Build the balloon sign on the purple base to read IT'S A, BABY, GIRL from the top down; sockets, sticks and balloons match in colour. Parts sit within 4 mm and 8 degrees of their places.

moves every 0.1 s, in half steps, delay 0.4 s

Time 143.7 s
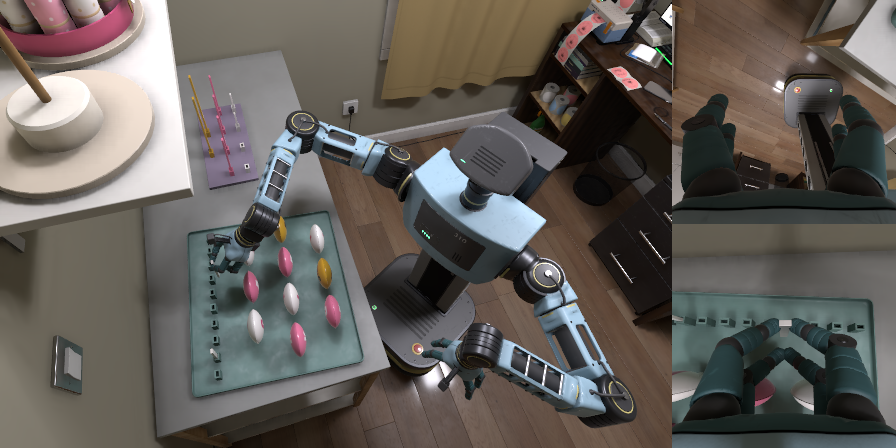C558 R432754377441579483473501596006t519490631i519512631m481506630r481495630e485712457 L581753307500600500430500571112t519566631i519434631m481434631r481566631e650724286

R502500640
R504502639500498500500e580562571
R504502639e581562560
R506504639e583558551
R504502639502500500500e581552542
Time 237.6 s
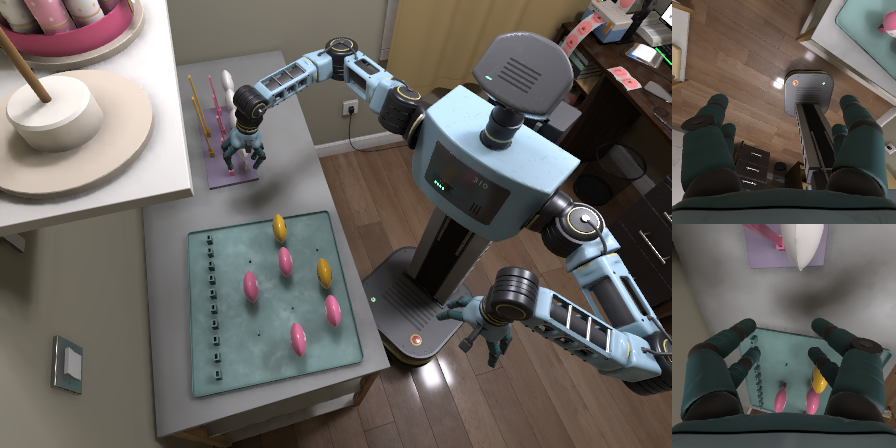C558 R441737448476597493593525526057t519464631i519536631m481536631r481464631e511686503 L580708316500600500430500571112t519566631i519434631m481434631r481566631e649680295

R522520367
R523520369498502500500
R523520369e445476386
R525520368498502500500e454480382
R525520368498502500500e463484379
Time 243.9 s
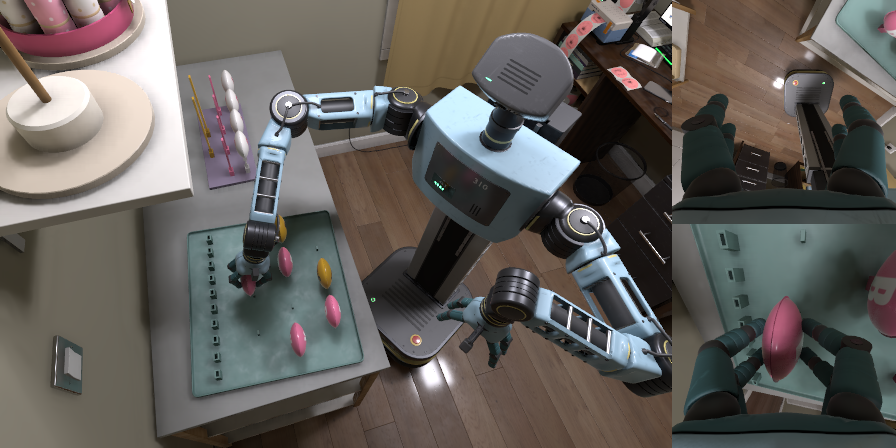C558 R451757367474597495594526521033t519476630i519525631m481525631r481475631e480678440 L581708316500600500430500571112t519566631i519434631m481434631r481566631e649680295

R460450619
R460452621502498500500
R459454624
R459456624
R459456624502498500500
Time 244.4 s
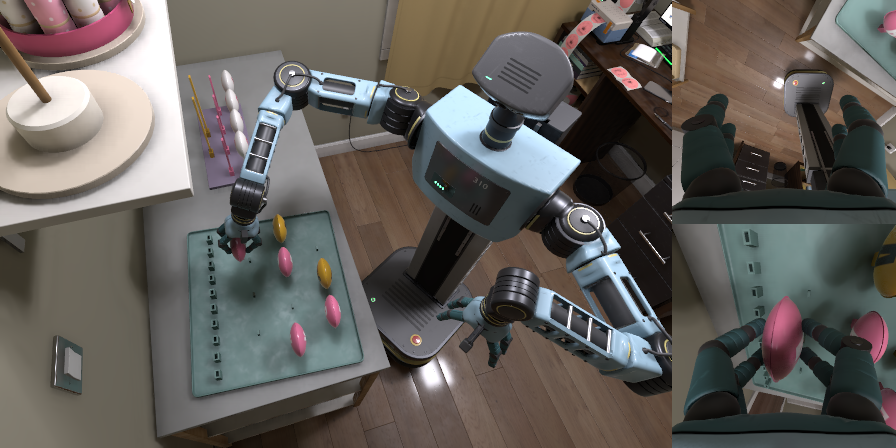C558 R443745388475597494594526522033t519476630i519525631m481525631r481475631e482673459 L581708316500600500430500571112t519566631i519434631m481434631r481566631e649680295

R459456626
R459458626502498500500
R461460625
R461460625500498500500
R462460627
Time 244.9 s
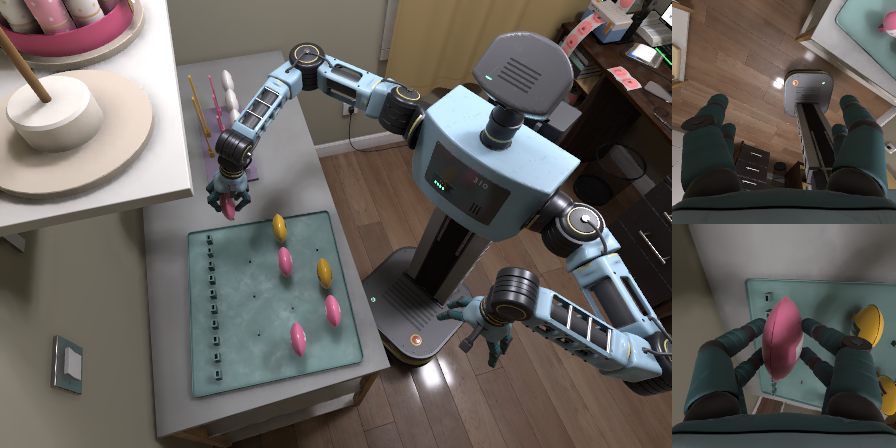C558 R434735415475597494594526523033t519476630i519525631m481525631r481475631e489676481 L580708316500600500430500571112t519566631i519434631m481434631r481566631e649680295

R462460627500498502500e530516530
R464462627e524518521
R466464628502498501500
R468466628
R469468630
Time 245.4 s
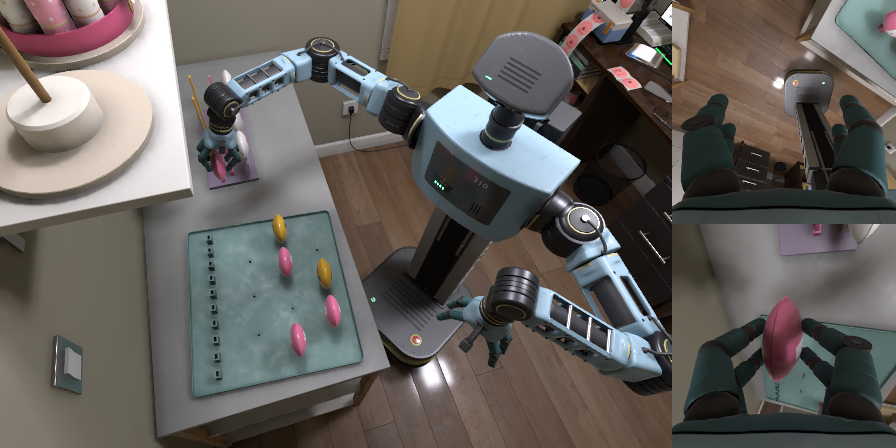C558 R425726443476597493594525525033t519476630i519525631m481525631r481475631e499679493 L580708316500600500430500571112t519566631i519434631m481434631r481566631e649680295

R472470627502498501500
R477474621
R482478608
R486484592
R490488566
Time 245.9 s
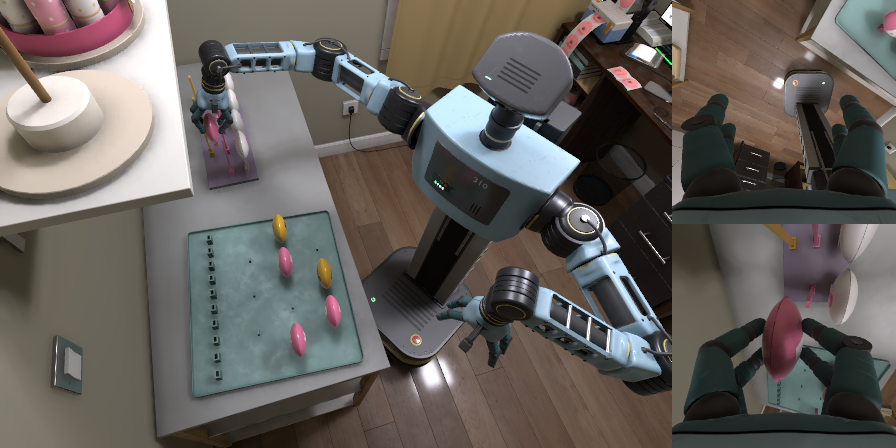C558 R418719471476597492593526526033t519476630i519525631m481525631r481475631e503682497 L580708316500600500430500571112t519566631i519434631m481434631r481566631e649680295

R494492541502500501500
hold
hold
hold
R502498500
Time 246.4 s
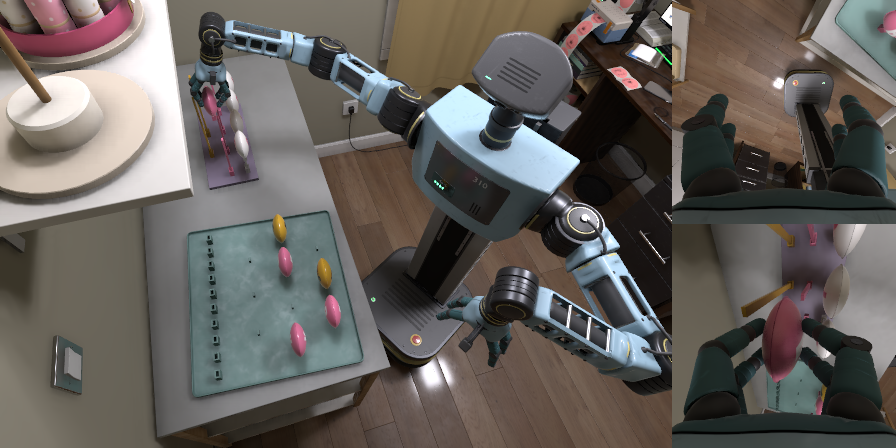C558 R414715492476597492593526527033t519476630i519525631m481525631r481475631e502681496 L580708316500600500430500571112t519566631i519434631m481434631r481566631e649680295

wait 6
R502498501
R503498505
R504498509498498500500
R505498511
R505500513
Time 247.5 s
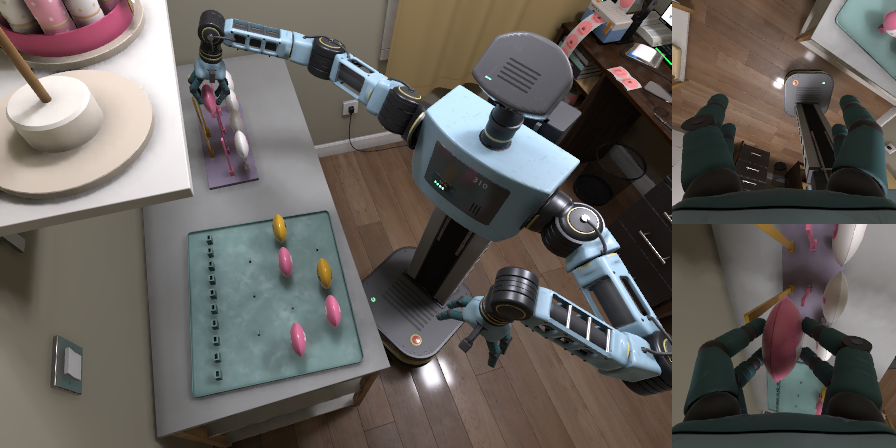C558 R413715493475597493593526527033t519476630i519525631m481525631r481475631e502680496 L580708316500600500430500571112t519566631i519434631m481434631r481566631e649680295

R505502513
R505502513
R505502511
R505504511
R504506509
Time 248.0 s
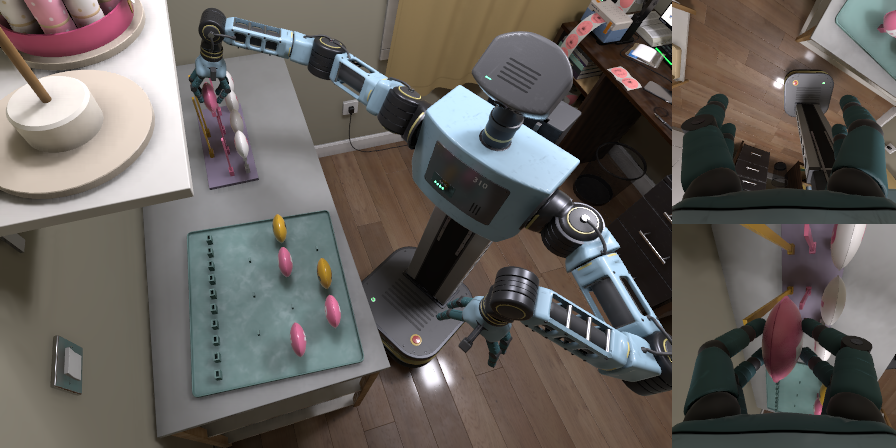C558 R414715496475597492592526528033t519476630i519525631m481525631r481475631e502680496 L580708316500600500430500571112t519566631i519434631m481434631r481566631e649680295

R504508509
R504508507
R505510505
R504510501t499507499i501487497m501486496r501513497
R504510499
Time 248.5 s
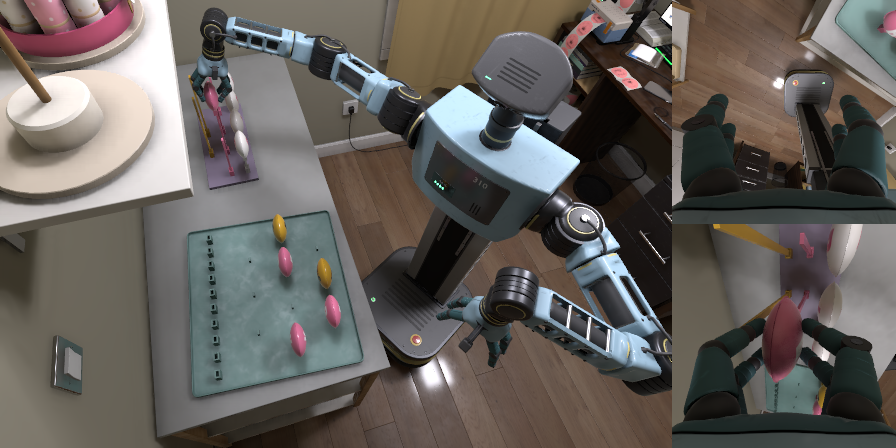C558 R414717498475596492592526528033t519476630i519525631m481525631r481475631e502681496 L580708316500600500430500571112t519566631i519434631m481434631r481566631e649680295

R502510500
R502510501
R502510501
R504510501
R504510499
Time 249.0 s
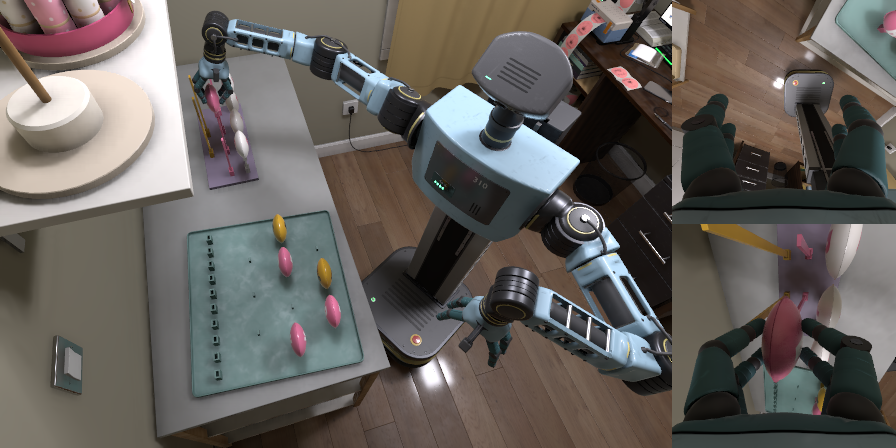C558 R414719499475597492592526528033t519475631i519525631m481525631r481475631e503681497 L580708316500600500430500571112t519566631i519434631m481434631r481566631e649680295

R504512499
R502512500e497508497
R502510500
R502510500
R504510499t500506498i501490497m501489497r501511497
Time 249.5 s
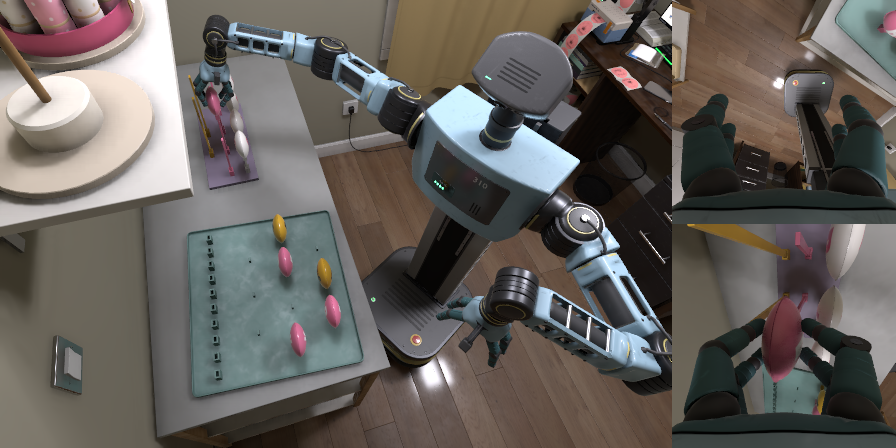C558 R414722499475597492592526528033t519475631i519525631m481525631r481475631e503681497 L580708316500600500430500571112t519566631i519434631m481434631r481566631e649680295

Rt500502499i500496499m500496499r500504499
Rt500499500i500501500m500501500r500499500
Rt500497500i500503500m500503500r500497500
Rt500495500i500505500m500505500r500495500
Rt500493500i500507500m500507500r500492500
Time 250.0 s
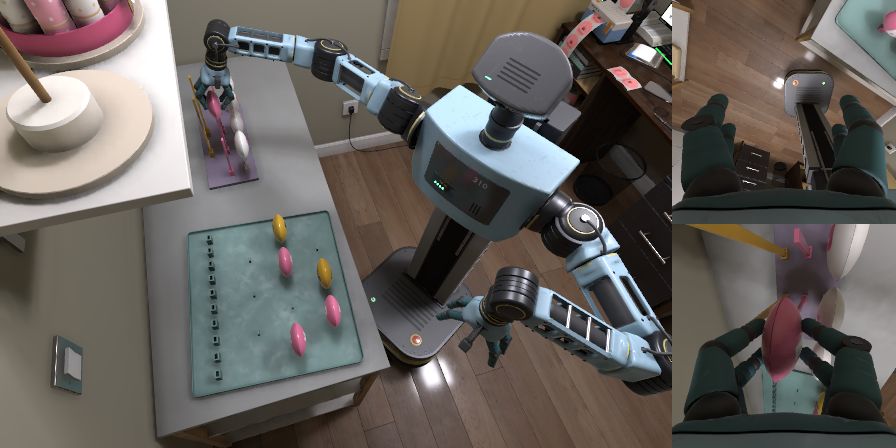C558 R414725499475597492592526528034t519475631i519525631m481525631r481475631e503683497 L580708316500600500430500571112t519566631i519434631m481434631r481566631e649680295

Rm500505500r500494500
Rt500497500r500497500
Ri500501500r500499500
hold
hold
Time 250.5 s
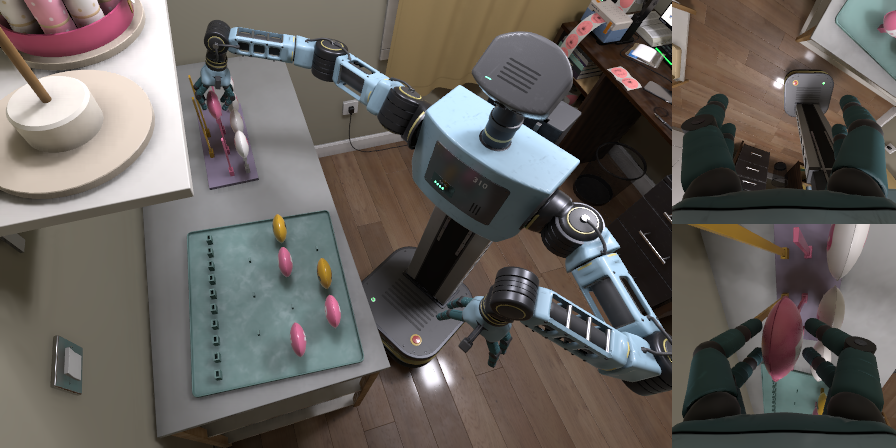C558 R414725499475597492592526528046t519469631i519531631m481531631r481469631e504683497 L580708316500600500430500571112t519566631i519434631m481434631r481566631e649680295

hold
hold
R504498499
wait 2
R504490501t500496500i500504500m500504500r500496500
R504482501
R504474501
R504472499
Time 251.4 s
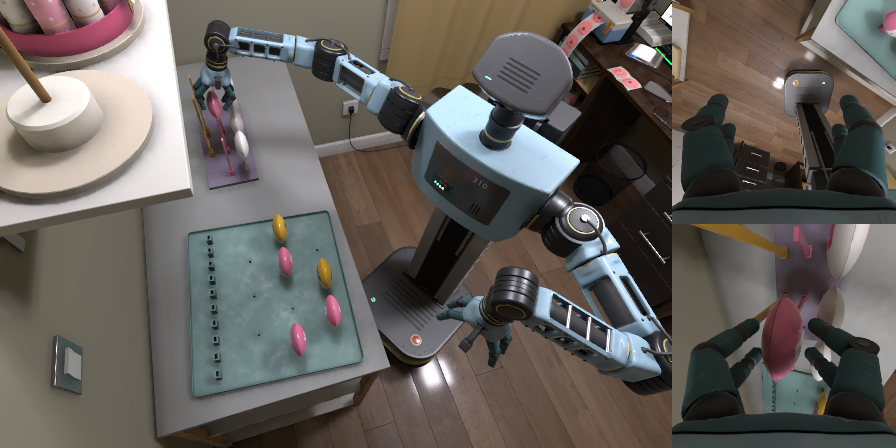C558 R414725498475597492592526528049t519467631i519533631m481532631r481467631e504683498 L580708316500600500430500571112t519566631i519434631m481434631r481566631e649680295

R512474483501500498500
R523478461
R537484435503502495500
R548486414503502495500
R559492397502502493500e517516512
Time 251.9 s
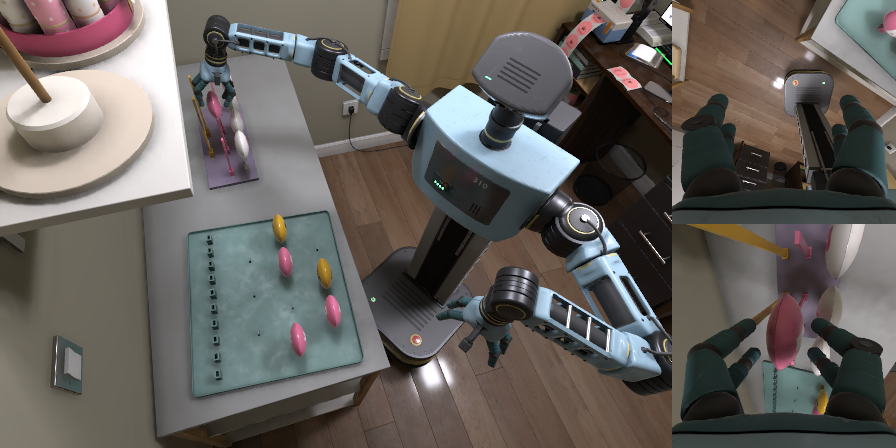C558 R414721498475597492592526528057t519463631i519536631m481536631r481464631e504682497 L580708316500600500430500571112t519566631i519434631m481434631r481566631e649680295

R564496385500502494500e515518509
R567500380500502494500
R569504380501502496500
R571508381501502496500
R573512381501502496500
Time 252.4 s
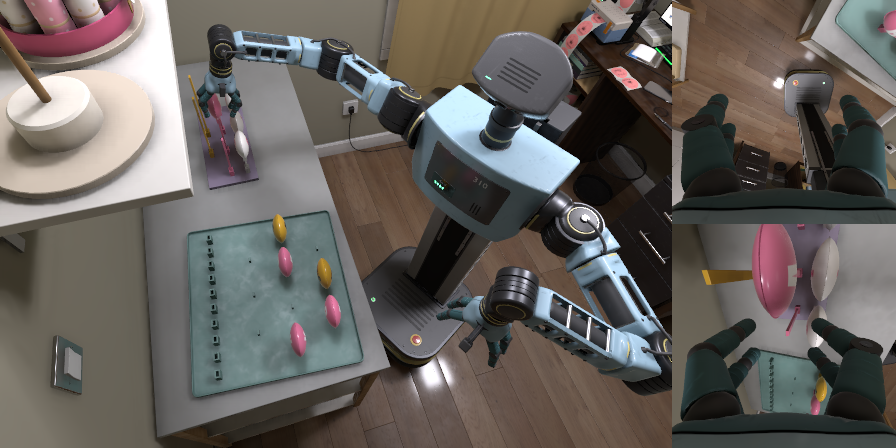C558 R423719482478597495594523527057t519463631i519536631m481536631r481464631e507684500 L580708316500600500430500571112t519566631i519434631m481434631r481566631e649680295

R575514382501502496500
R575516382e483492488
R576518384500502498500e474492480
R576520386500502498500
R579522387
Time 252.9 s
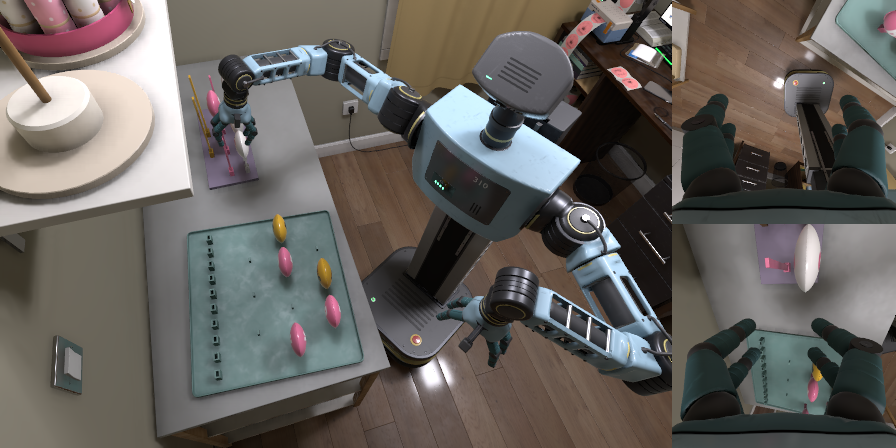C558 R438720455480598498595520526057t519463631i519536631m481536631r481464631e508685501 L580708316500600500430500571112t519566631i519434631m481434631r481566631e649680295

R579524387500502500500
R579526387
R579528389
R579530389496500501500
R579530389
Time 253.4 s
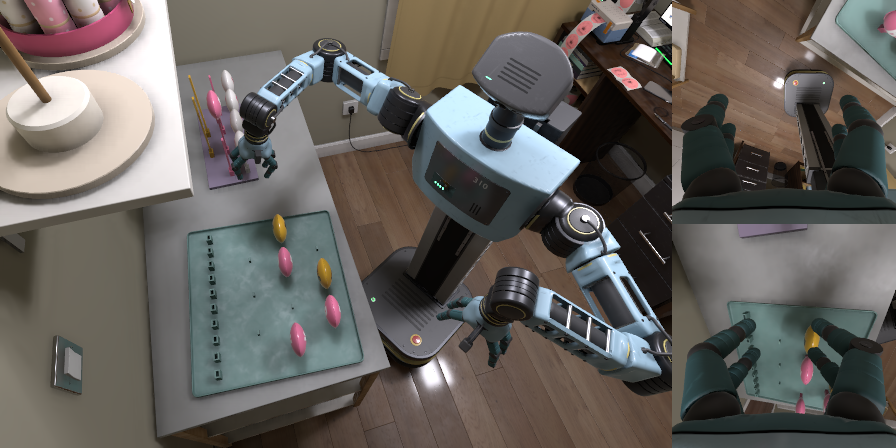C558 R454725430480598499595519524057t519463631i519536631m481536631r481464631e503682497 L580708316500600500430500571112t519566631i519434631m481434631r481566631e649680295

R582530391496502501500e447464404
R582532391
R580532393496502501500
R580532393496500501500
R580534393496500501500
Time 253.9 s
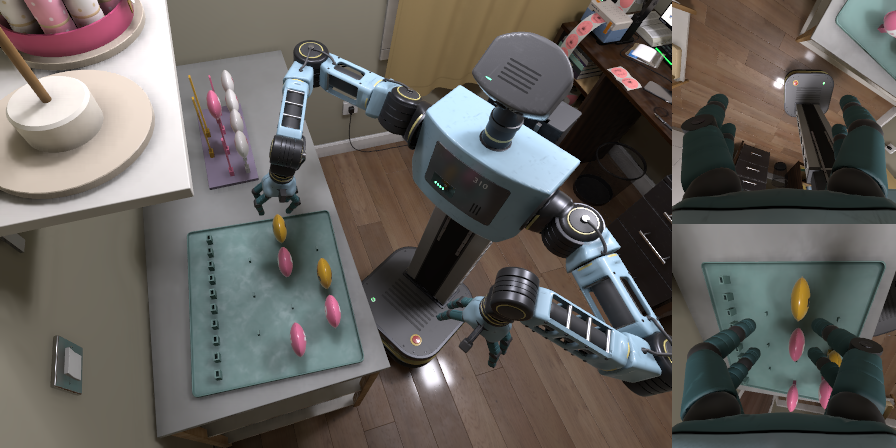C558 R470731405479598499595521523057t519463631i519536631m481536631r481464631e491676484 L580708316500600500430500571112t519566631i519434631m481434631r481566631e649680295

R582534393494500501500
R582536393e494496361
R582536393494500501500e506500360
R581536395
R580534399494498501500
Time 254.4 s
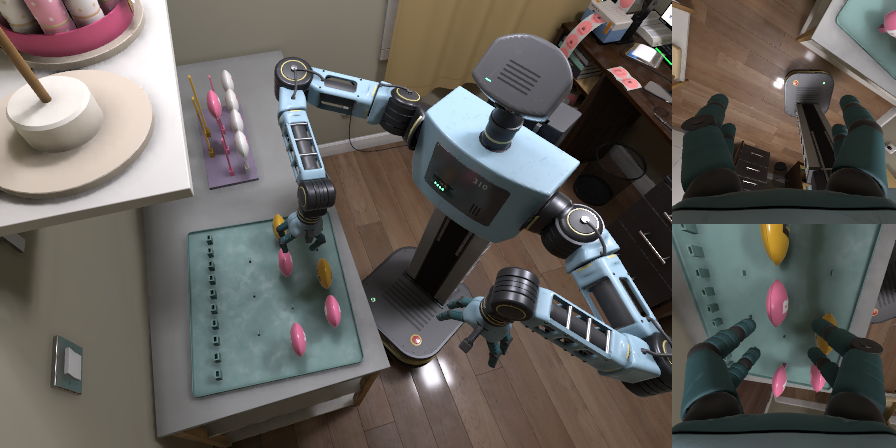C558 R487738381477597498595523522057t519463631i519536631m481536631r481464631e482670458 L581708316500600500430500571112t519566631i519434631m481434631r481566631e649680295

R574530407494498501500
R563526422
R544520446496500501500
R527512466
R513506484
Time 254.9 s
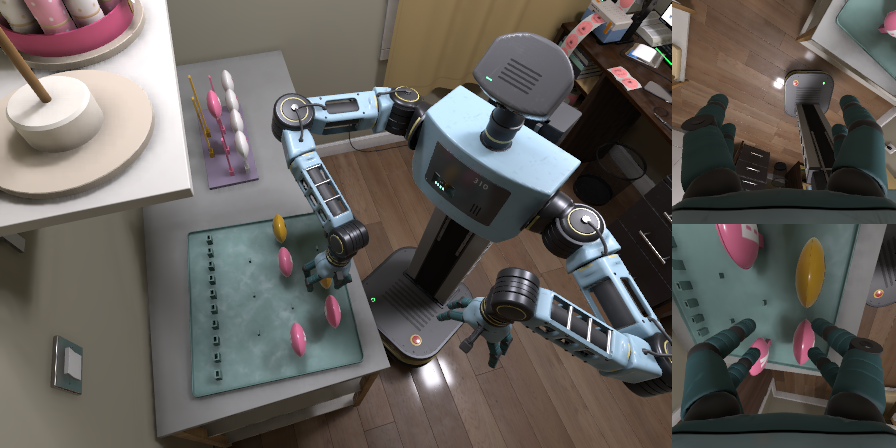C558 R504746358476597496594525522057t519463631i519536631m481536631r481464631e483670428 L581708316500600500430500571112t519566631i519434631m481434631r481566631e649680295

hold
hold
hold
hold
hold
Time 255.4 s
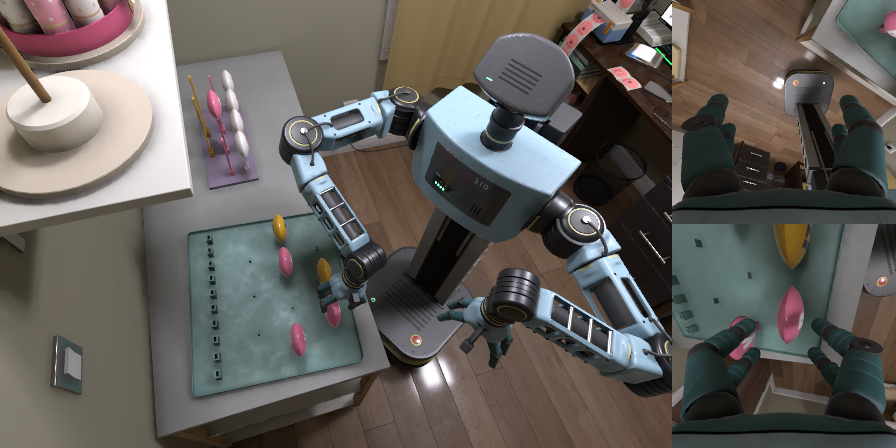C558 R512750347475597495594526521057t519463631i519536631m481536631r481464631e488674414 L581708316500600500430500571112t519566631i519434631m481434631r481566631e649680295

hold
hold
hold
R497500505
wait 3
R499510504
R499522502
R497544503
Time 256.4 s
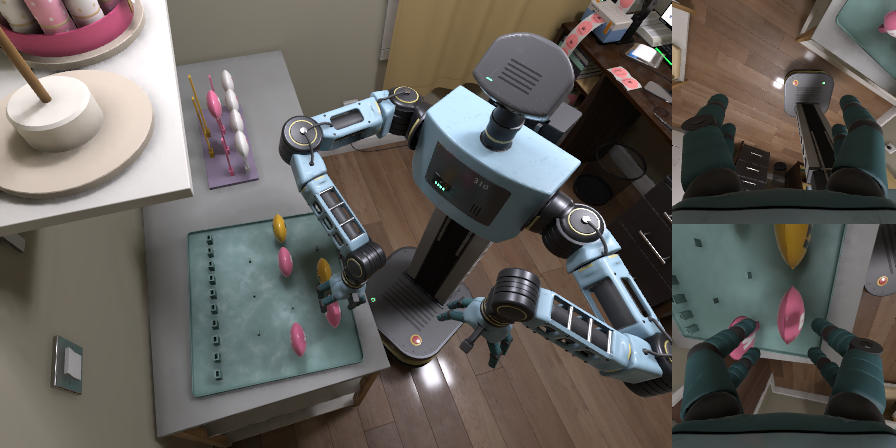C558 R511750348475597494594526521057t519463631i519536631m481536631r481464631e488674414 L581708316500600500430500571112t519566631i519434631m481434631r481566631e649680295

R494558501
R493564504
R495560503t500504500i500496500m500497500r500504500e506528490
R497548503i500494500m500495500r500506500e506518490
R499534502498502500500i500496500m500497500r500504500
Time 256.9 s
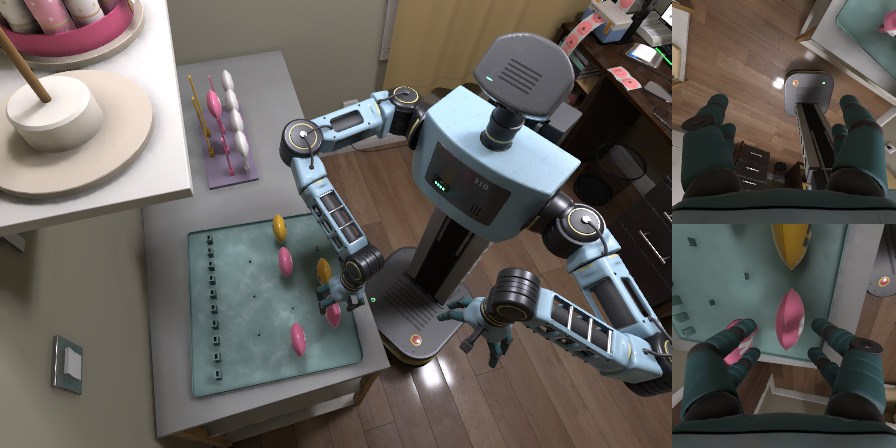C558 R511755348475597494594526521057t519463631i519536631m481536631r481464631e488676414 L581708316500600500430500571112t519566631i519434631m481434631r481566631e649680295

R499518502t500503500i500495500m500495500r500505500
Rt500501500i500501500m500499500r500499500
Ri500501500r500499500
Rt500505500i500495500m500495500r500505500
Ri500495500r500505500
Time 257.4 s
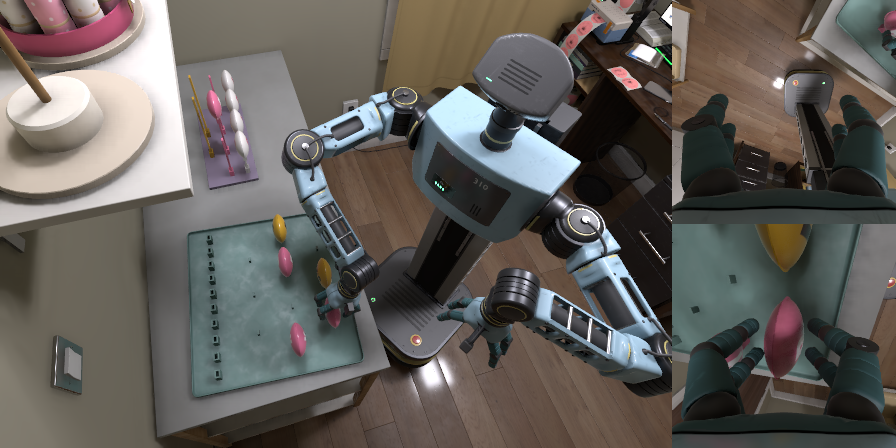C558 R510766348475597494594526521049t519467631i519532631m481533631r481468631e489681412 L581708316500600500430500571112t519566631i519434631m481434631r481566631e649680295

Ri500495500r500505500
Rt500505500i500495500m500495500r500505500
Rt500505500i500495500m500495500r500505500
Ri500495500m500500501r500505500
Rt500501500i500497499m500497499r500504499
Rt500504499i500491498m500491498r500508498
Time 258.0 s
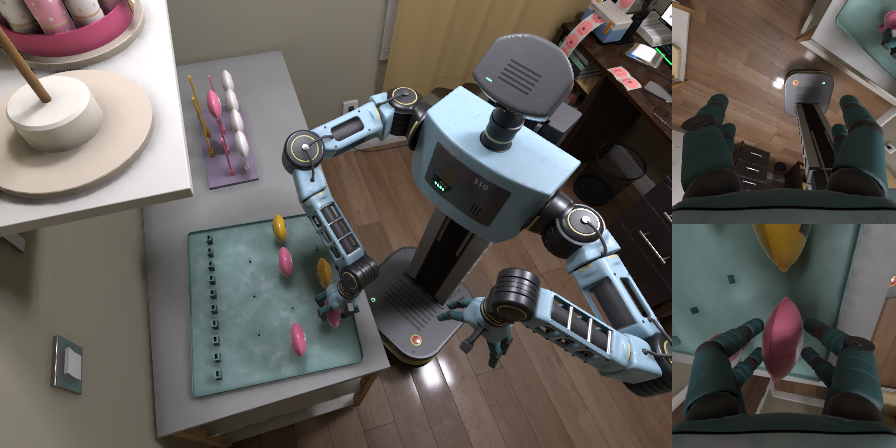C558 R510767348475597494594526520039t519472631i519528631m481528631r481472631e489681412 L581708316500600500430500571112t519566631i519434631m481434631r481566631e649680295

Rt500507498i500486496m500485496r500512496
Rt500508498i500486496r500513496
hold
hold
R499488504i500489497
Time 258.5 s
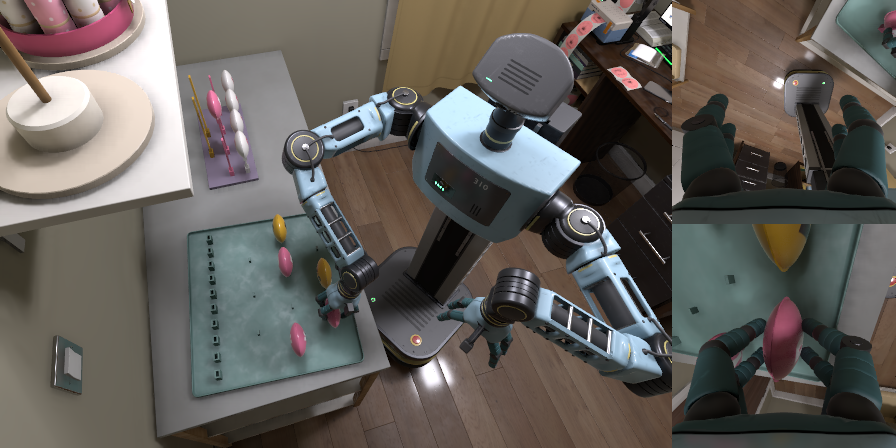C558 R510767348475597494594526520034t519475631i519525631m481526631r481475631e489681412 L581708316500600500430500571112t519566631i519434631m481434631r481566631e649680295

R499476504
R500462502
R500454500
R494446510
R484444525
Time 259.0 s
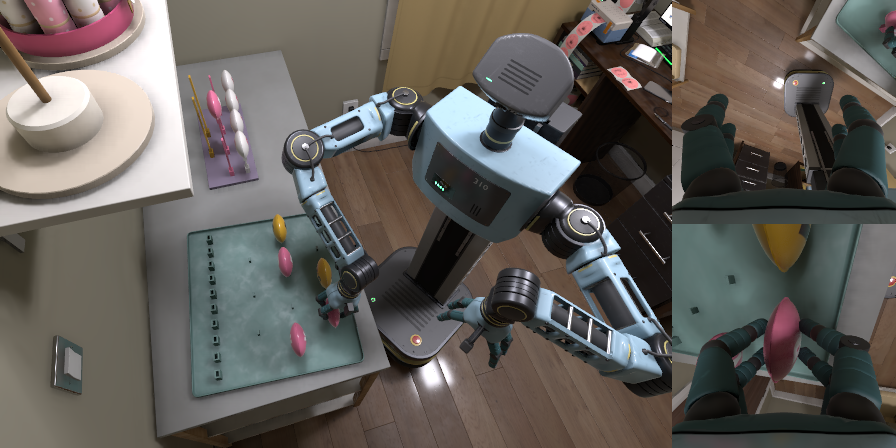C558 R510766348475597494594526520029t519477630i519522631m481523631r481477631e489681412 L581708316500600500430500571112t519566631i519434631m481434631r481566631e649680295

R464440546500498500500
R449440568
R435442584502498500500
R427446597502498500500
R423450602e482476626
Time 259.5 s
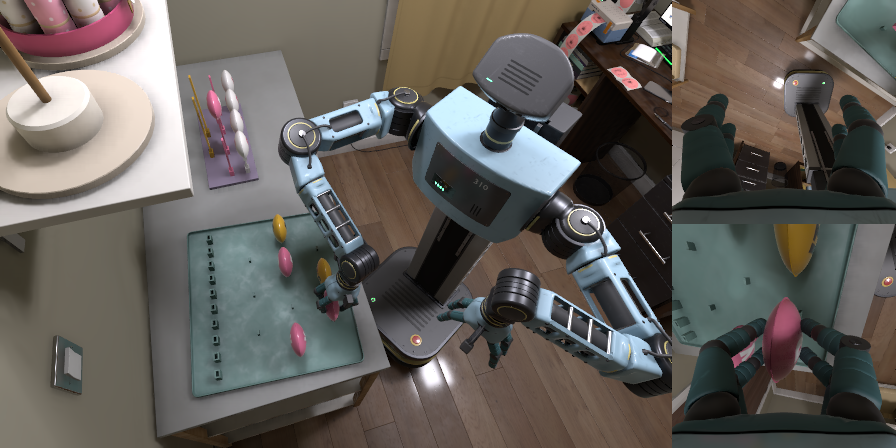C558 R508755350475597494594526521031t519476631i519524631m481525631r481475631e487676415 L581708316500600500430500571112t519566631i519434631m481434631r481566631e649680295

R423452604502498500500e492484632
R424456606e503492635
R422460608502498500500e514502639
R420464609
R420466609502498500500
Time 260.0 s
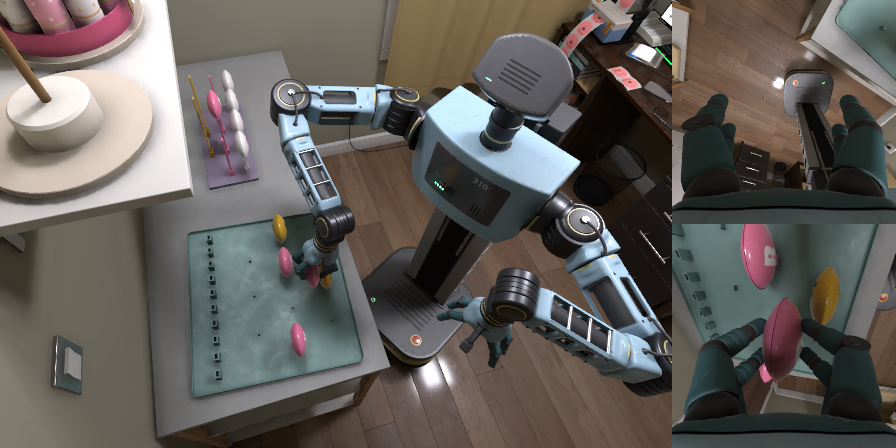C558 R493743369475597493594526522032t519476631i519524631m481525631r481475631e481670439 L581708316500600500430500571112t519566631i519434631m481434631r481566631e649680295

R420468607
R418470607
R418472607
R418474609502498501500
R418474609
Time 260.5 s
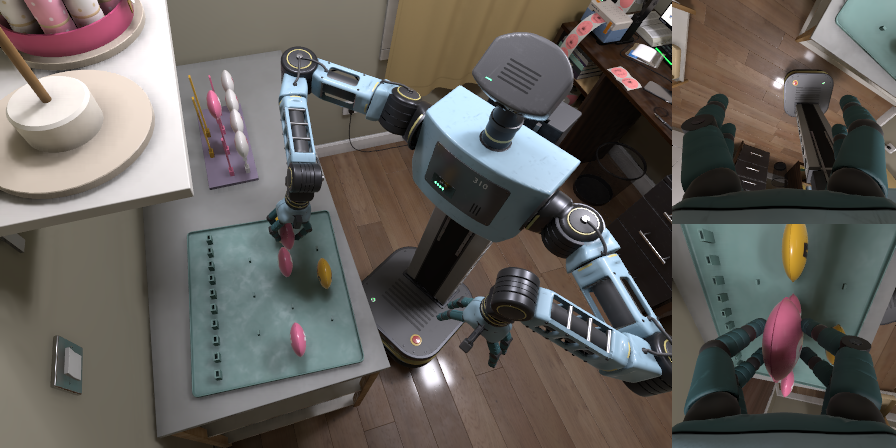C558 R476734392476597493594525524032t519476631i519524631m481525631r481475631e485671470 L581708316500600500430500571112t519566631i519434631m481434631r481566631e649680295

R416476610
R418476609
R419476611500498502500
R421476611e531526525
R421476613
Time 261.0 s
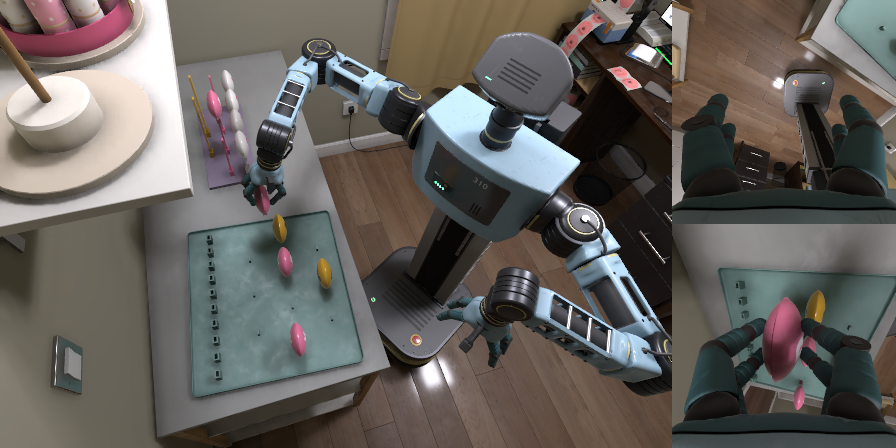C558 R458728416476597493594525525032t519476631i519524631m481525631r481475631e496679490 L580708316500600500430500571112t519566631i519434631m481434631r481566631e649680295

R421476613
R421478613502500501500
R423476612
R427478611
R435478603501500504500
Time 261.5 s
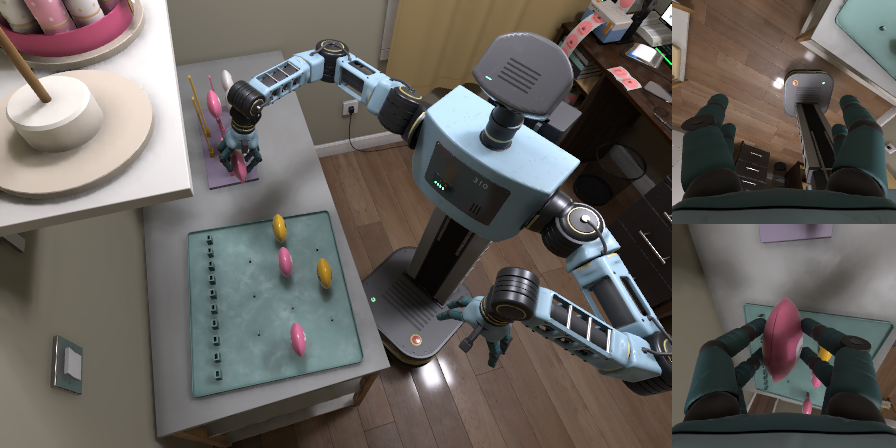C558 R440723440476597492593525526032t519476631i519524631m481525631r481475631e505684498 L580708316500600500430500571112t519566631i519434631m481434631r481566631e649680295

R444482590
R461486566
R475490541
R488494519502500501500
hold
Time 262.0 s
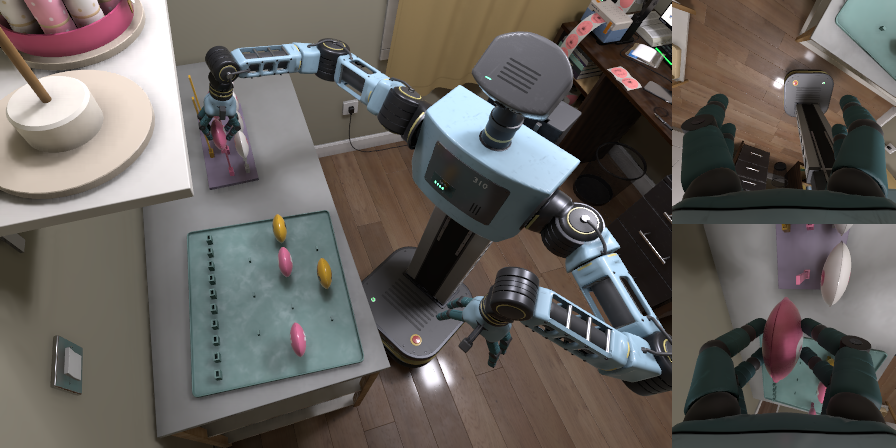C558 R424718464476597491593525527032t519476631i519524631m481525631r481475631e505683499 L580708316500600500430500571112t519566631i519434631m481434631r481566631e649680295

hold
hold
hold
hold
hold
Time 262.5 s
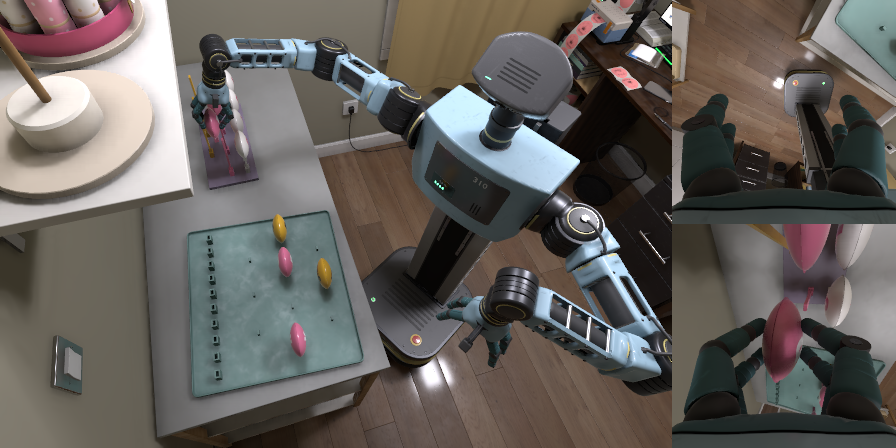C558 R419717471476597492593526527032t519476631i519524631m481525631r481475631e503682497 L580708316500600500430500571112t519566631i519434631m481434631r481566631e649680295

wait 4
R506496499
hold
hold
R504498499
hold
hold
R504498501
R505498505500498500500
R508498508500496500500
R509498510
R509500512e505510503
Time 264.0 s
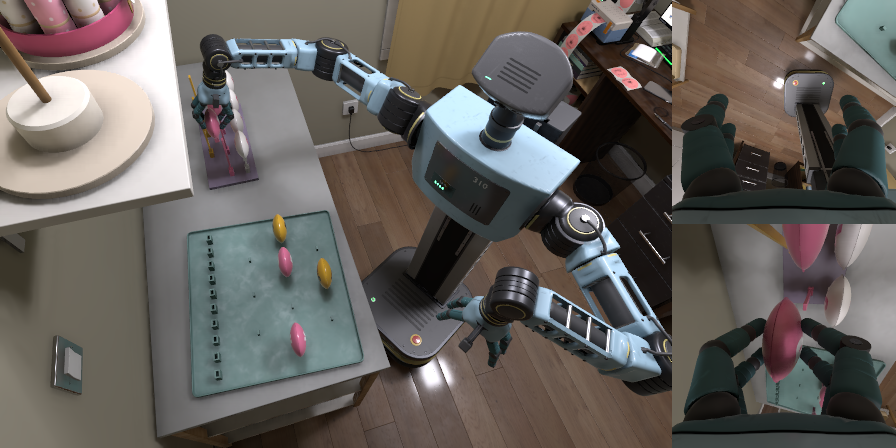C558 R419717471475597492593526527032t519476631i519524631m481525631r481475631e504682498 L580708316500600500430500571112t519566631i519434631m481434631r481566631e649680295

R509500512e505512503
R509500510t499507498m501486496
R509502510
R508504508m501486496
R508506508m501486496
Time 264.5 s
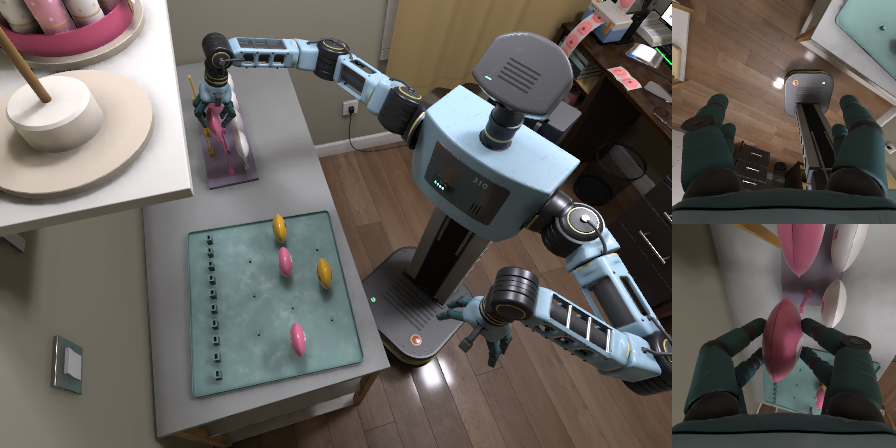C558 R420717472476597492592526529032t519476631i519524631m481525631r481475631e505683498 L580708316500600500430500571112t519566631i519434631m481434631r481566631e649680295

R507508504m501486496
R505510503r501512498
R504510501
R502510501
R502510500
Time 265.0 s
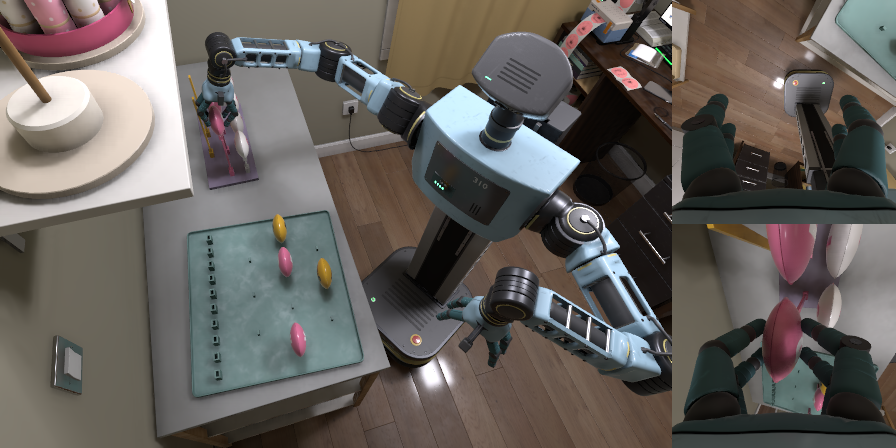C558 R421718474476597492592526529032t519476631i519524631m481525631r481475631e506685499 L580708316500600500430500571112t519566631i519434631m481434631r481566631e649680295

R502510500
R504510499
R504510499
R502510500
R502510501
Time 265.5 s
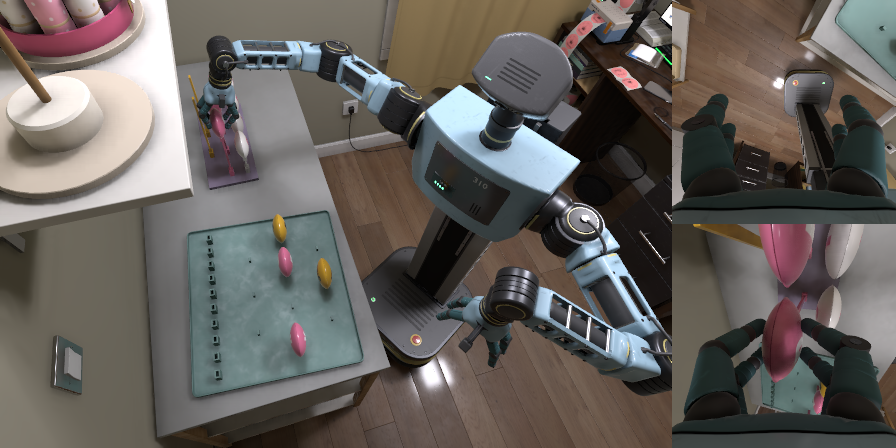C558 R422721475476597492592526529032t519476631i519524631m481525631r481475631e507685500 L580708316500600500430500571112t519566631i519434631m481434631r481566631e649680295

R502510501
R504510501
R504510499t500504499i500493498m500492498r500507498
Rt500501500i500499500m500499500r500501500
Rt500498500i500502500m500502500r500498500
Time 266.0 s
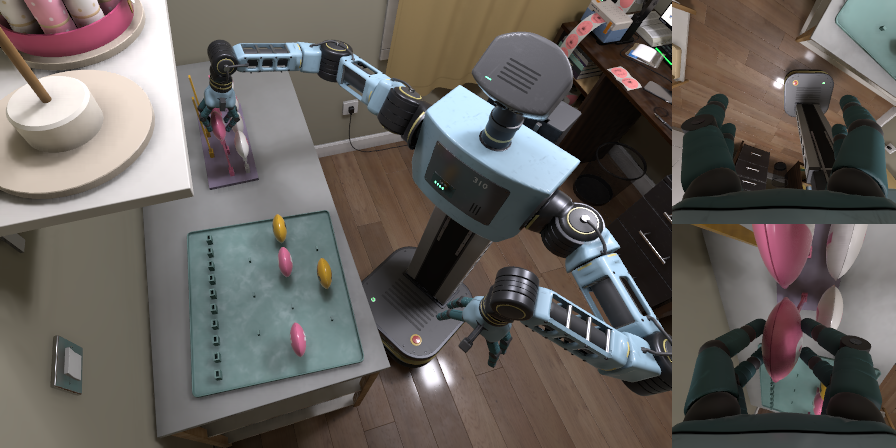C558 R421724475476597492592526529032t519476631i519524631m481525631r481475631e507685500 L580708316500600500430500571112t519566631i519434631m481434631r481566631e649680295

Rt500496500i500504500m500504500r500496500
Rt500493500i500508500m500507500r500492500
Rt500493500m500507500
Rt500496500m500504500r500496500
Ri500502500
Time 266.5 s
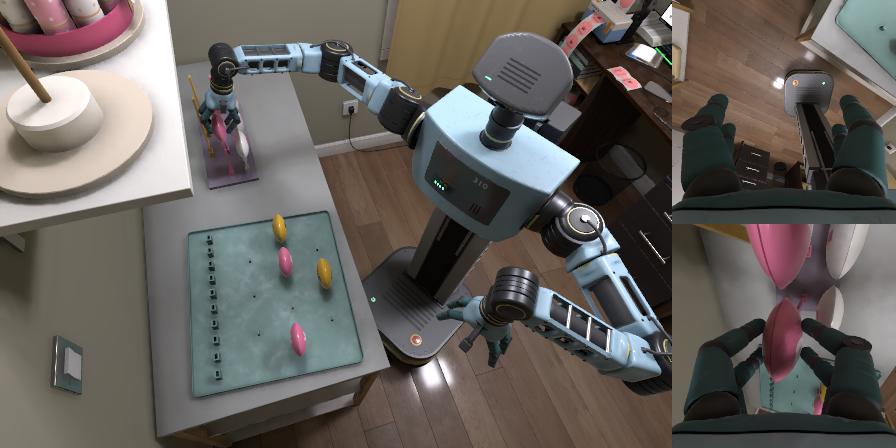C558 R422726474476597492592526529036t519474631i519526631m481527631r481473632e507686500 L580708316500600500430500571112t519566631i519434631m481434631r481566631e649680295

hold
hold
hold
R502488501t500496500i500504500m500504500r500497499
R502480501
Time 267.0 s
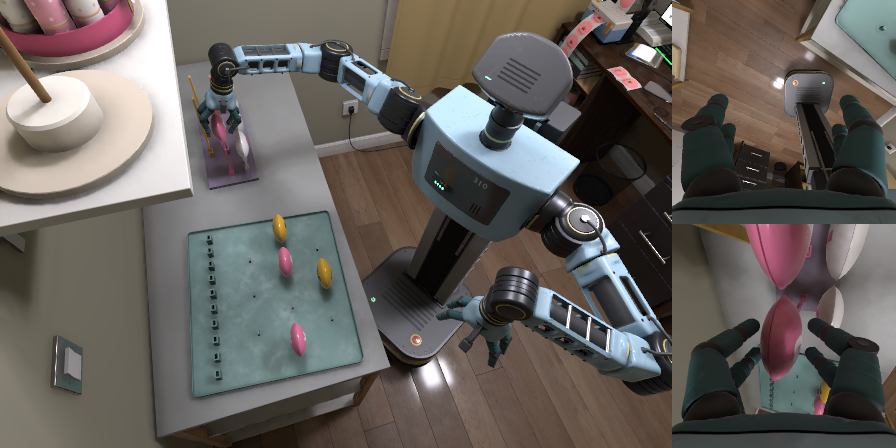C558 R422726475476597492592526529049t519467631i519533631m481533631r481467632e508686500 L580708316500600500430500571112t519566631i519434631m481434631r481566631e649680295

R502474501
R504474499r500498500
R508480483
R515488463502500500500
R524498438
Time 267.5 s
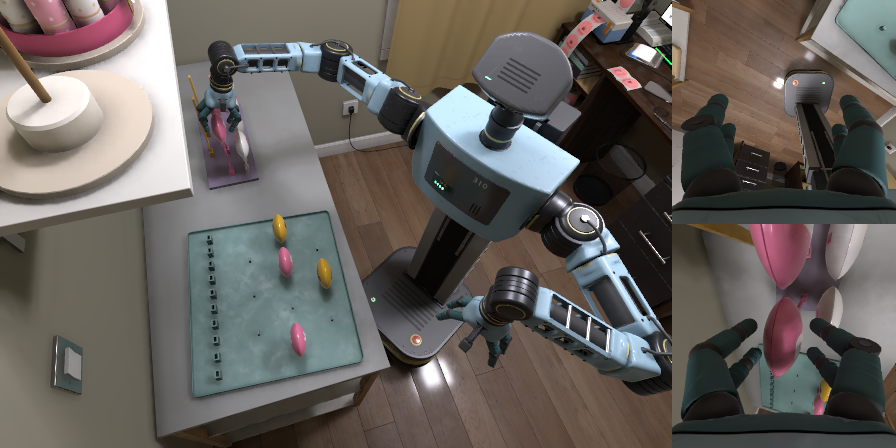C558 R422724475476597492592526529055t519464631i519535631m481536631r481465631e507685500 L580708316500600500430500571112t519566631i519434631m481434631r481566631e649680295

R531504420502502500500
R540510403e490498492
R545514392500502498500e484496487
R549516383e479492483
R552520378500500498500e471486476
